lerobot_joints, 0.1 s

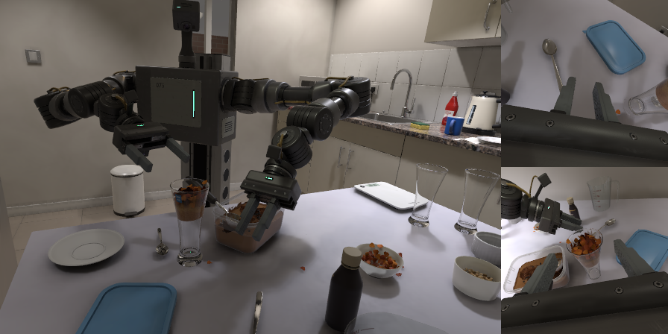R joints 80 -4 -73 77 -35 -13 -99, 583 269 216, 28 88 -38, 95 -30 0, 88. L joints 112 73 -124 103 -28 -9 -81, 624 478 120, 74 -17 -65, -27 -96 -5, 28. Torso joints 600. Camera 1111 634 404, -91 -30 -29, -33 94 6
{"right_j1.pos": 80.3, "right_j2.pos": -4.2, "right_j3.pos": -73.3, "right_j4.pos": 76.6, "right_j5.pos": -34.8, "right_j6.pos": -13.0, "right_j7.pos": -99.4, "right_grip.pos": 80, "left_j1.pos": 111.9, "left_j2.pos": 73.1, "left_j3.pos": -123.7, "left_j4.pos": 102.7, "left_j5.pos": -28.0, "left_j6.pos": -9.4, "left_j7.pos": -81.5, "left_grip.pos": 26, "t1.pos": 600.2}

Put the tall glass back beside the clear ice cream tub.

{"right_j1.pos": 80.3, "right_j2.pos": -4.2, "right_j3.pos": -73.3, "right_j4.pos": 76.6, "right_j5.pos": -34.8, "right_j6.pos": -13.0, "right_j7.pos": -99.4, "right_grip.pos": 80, "left_j1.pos": 110.7, "left_j2.pos": 82.3, "left_j3.pos": -123.8, "left_j4.pos": 109.5, "left_j5.pos": -19.1, "left_j6.pos": -0.6, "left_j7.pos": -92.1, "left_grip.pos": 30, "t1.pos": 600.3}
